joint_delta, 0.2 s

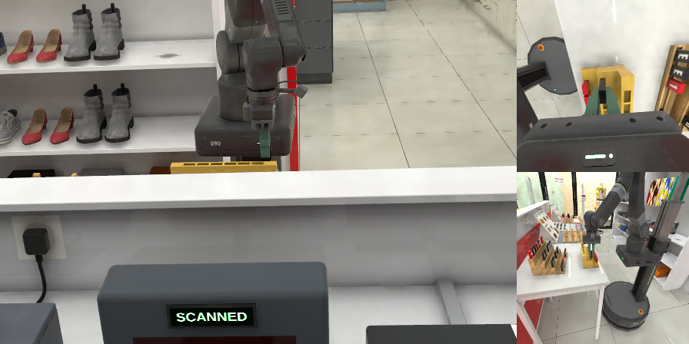R joints -23 32 108 0 40 -68, 436 90 114, 0 0 -100, 100 2 0, 11. Torso joints 475. Base. Camera 2020 252 751, -91 -10 -40, -9 99 -5

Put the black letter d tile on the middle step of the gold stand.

R500501499500499500496 B500500500
